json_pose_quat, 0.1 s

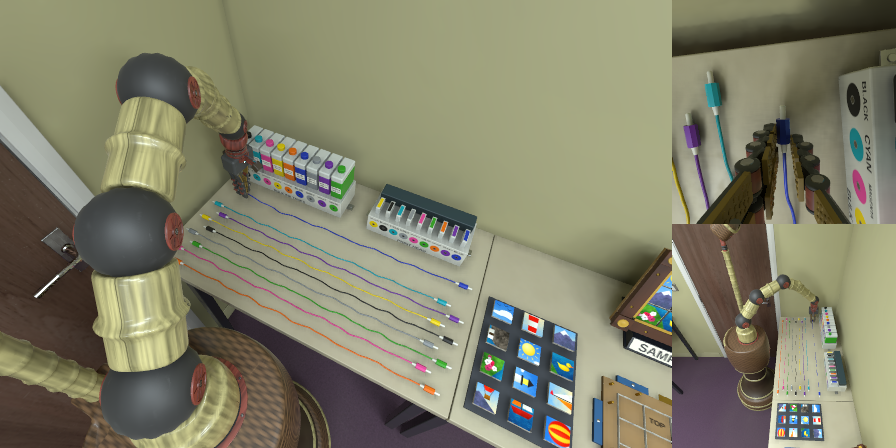R 623 355 863, 1 9 -100, 100 -8 0, 13. Base. Camera 60 -253 1708, 54 25 -80, 44 -90 2
{"arm": {"position": [0.623, 0.355, 0.863], "rotation": [0.032, -0.735, -0.677, -0.033], "gripper": 0.013}, "base": [0.000, 0.000, 0.000]}

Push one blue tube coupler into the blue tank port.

{"arm": {"position": [0.623, 0.343, 0.881], "rotation": [0.029, -0.786, -0.617, -0.035], "gripper": 0.000}}
